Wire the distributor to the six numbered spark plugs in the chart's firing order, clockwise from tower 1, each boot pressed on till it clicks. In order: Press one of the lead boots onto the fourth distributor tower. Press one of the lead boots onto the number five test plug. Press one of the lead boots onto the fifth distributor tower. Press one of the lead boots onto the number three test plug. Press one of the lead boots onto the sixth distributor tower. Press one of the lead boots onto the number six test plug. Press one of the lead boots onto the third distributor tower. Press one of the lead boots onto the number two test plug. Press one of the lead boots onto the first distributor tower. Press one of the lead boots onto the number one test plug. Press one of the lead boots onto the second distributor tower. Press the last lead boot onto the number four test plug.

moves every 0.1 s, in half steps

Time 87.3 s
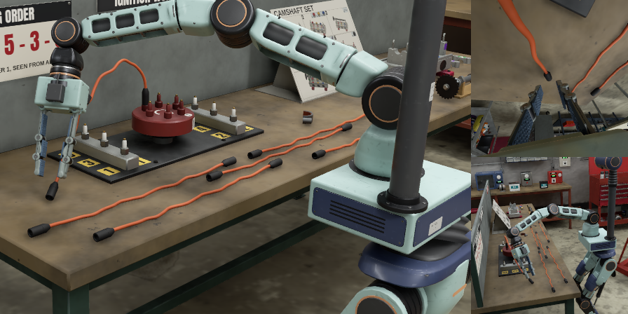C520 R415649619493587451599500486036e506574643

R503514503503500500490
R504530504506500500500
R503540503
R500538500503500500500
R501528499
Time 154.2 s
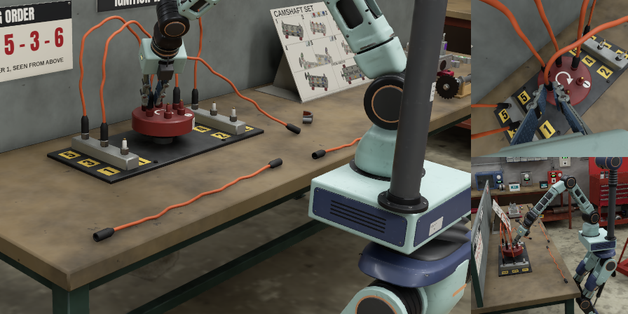C520 R458632697479580557594501533016e537526627

R500534500
hold
R500532500
hold
hold
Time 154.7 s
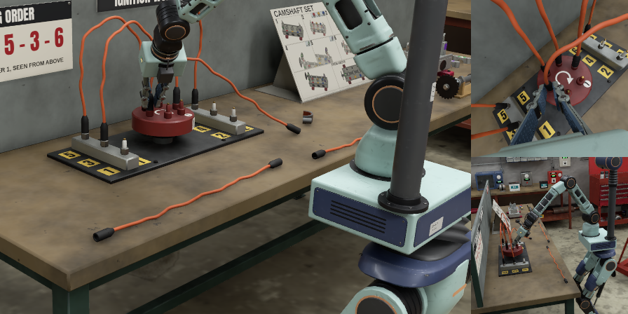C520 R458633698479579557594501533016e536526627

R500522500
R500512500
R500502500
R500498500
R500496500
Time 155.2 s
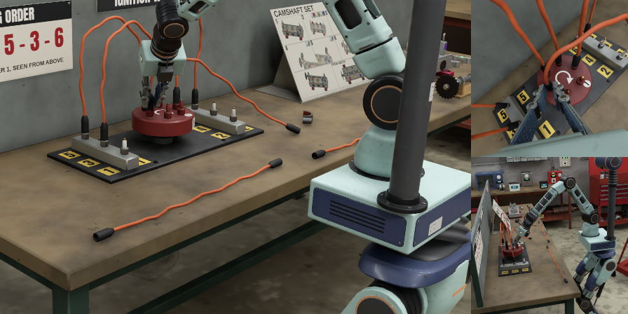C520 R458633698480581556594501533016e537526628

hold
hold
R500496500500500500511
hold
hold
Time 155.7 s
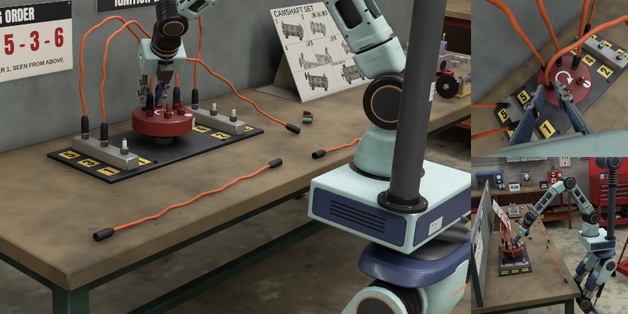C520 R458632698480581556594501533028e537526628

hold
R506496492499498499500
R512484478497496497500
R529474469496492493508
R547472463494486487500
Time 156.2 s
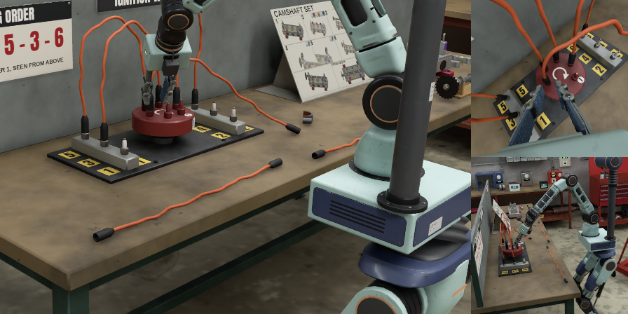C520 R462628693480583553593498538034e542523626

R571476468490480482500
R591482475487476479500
R600490483486474475500
R603494486486472475500
R604496487486472475500
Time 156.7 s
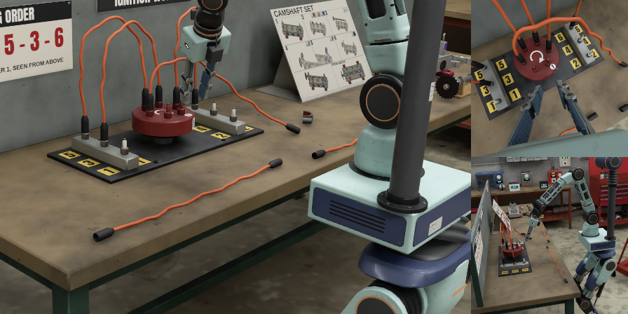C520 R487625687487591539579486559036e560515624

R610494487486472475500
R608494489484472474500
R605494491486472472500
R600498501487474474500
R595504516486474475500
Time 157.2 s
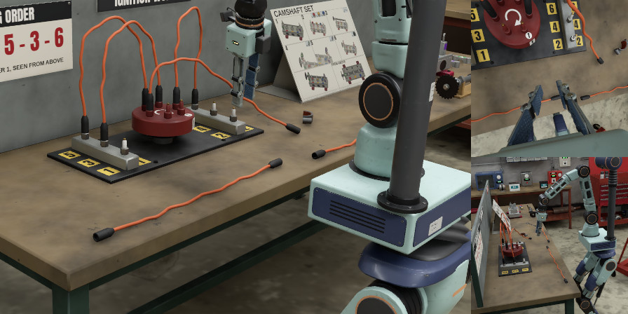C520 R515623685500597526557479580036e573511618

R584510540486474475500
R577514562486472475500
R571518576487472474500
R568520581487472474500
R566522583487472474500
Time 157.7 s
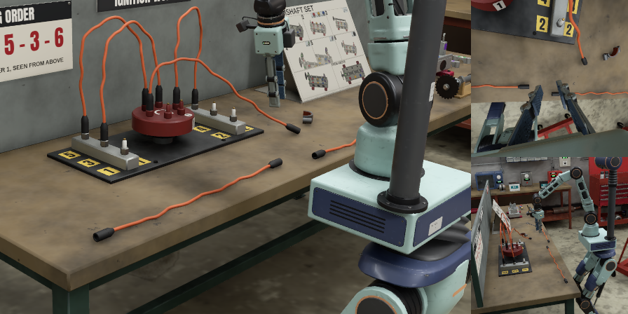C520 R535628703517598515529481594036e569514630

R566522583489472475500
R562522584489474475500
R554524584489474475500e482538578
R538532587489472475500
R521540586488472478500
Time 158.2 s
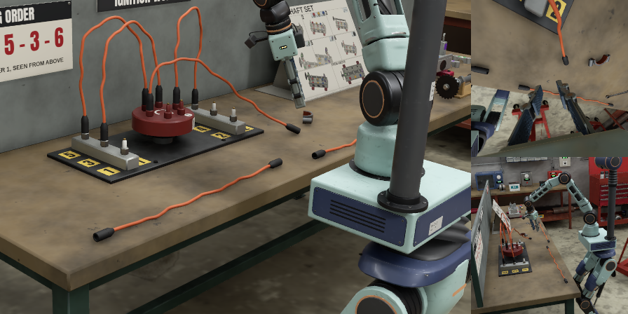C520 R549635726535593509501490599036e564524651

R506548584490474477500
R496554576491476478500
R488554559492478483500
R487546536495482488500
R488532519499488493500
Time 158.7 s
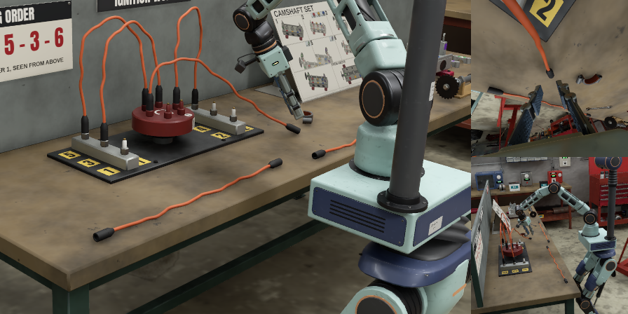C520 R548648742548588509481501598036e554542669

hold
R499500501501500499500
hold
hold
R497516503501498504490
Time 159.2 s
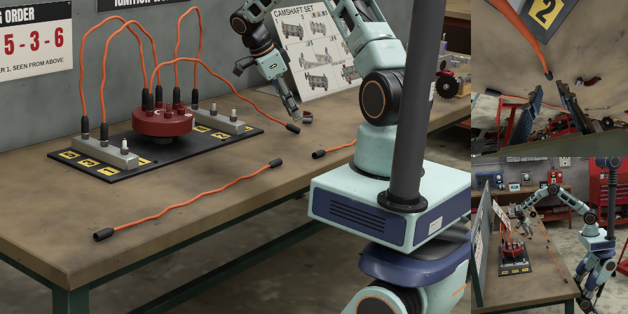C520 R548649742549587510480500598036e553544670

R495532507500498508500
R497540506
R498536504500498503500
R499526501
R501514501
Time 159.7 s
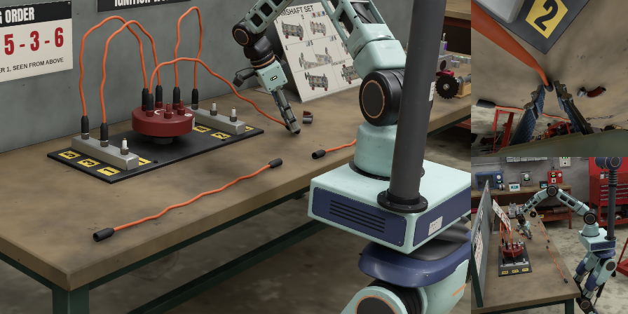C520 R547658743545589510479500598026e553547673

R501506501
hold
R501502499499500501474
hold
hold
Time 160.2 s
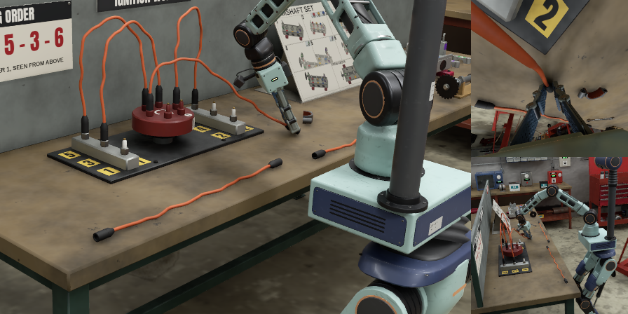C520 R548659743544589510479500598017e553547673

hold
hold
hold
hold
hold
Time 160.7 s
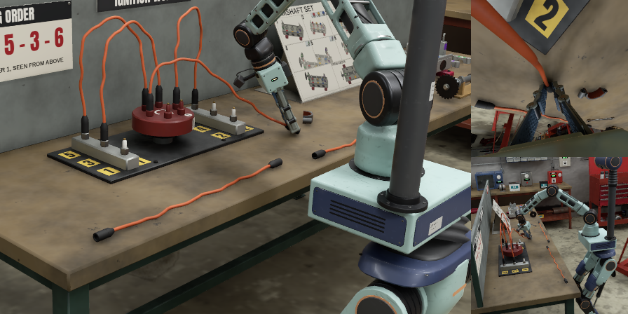C520 R548659743544589510479500598016e553547673

R500482500500500508500
R500462500498500515500
R497446500496500525500
R490442498493500534500
R479442495491502538500
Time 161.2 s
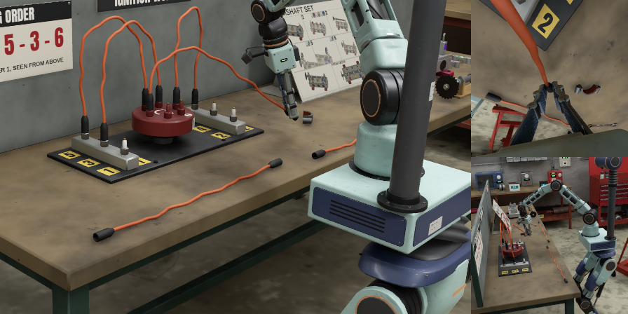C520 R546647743525597507479499598016e563539670

R471450491491502538500
R462456491491500538500
R462460491491500538500
R459462491491500538500
R459464491491500538500
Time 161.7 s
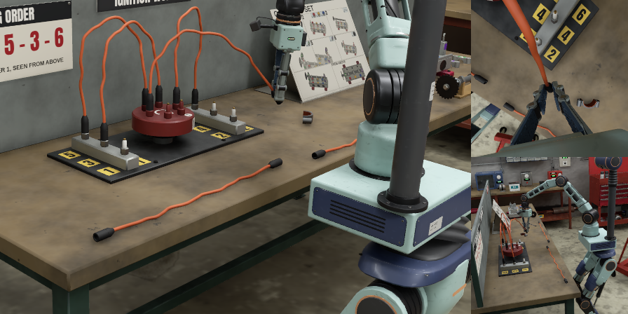C520 R536635741490599499479499598016e577533667

R455472489491500538500
R451480488491500541500
R443496487491500541500
R437508487491502538500
R437516487492502536500
